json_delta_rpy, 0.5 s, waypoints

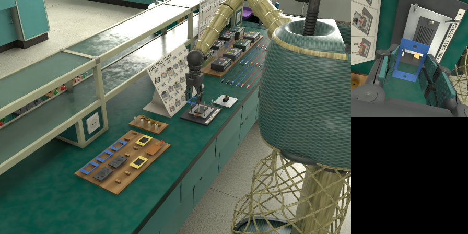R 530 -314 950, 1 1 -100, -96 29 -1, 50. Base. Camera 233 1411 1934, 19 -82 -53, -97 -22 0

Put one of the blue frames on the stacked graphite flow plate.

{"arm": {"position": {"x": -38.4, "y": -38.4, "z": -17.2}, "rotation": {"roll": -0.5, "pitch": 0.4, "yaw": 0.5}, "grip": 0.41}, "base": {"forward": -0.1, "left": 0.0, "turn_left": 0.0}}
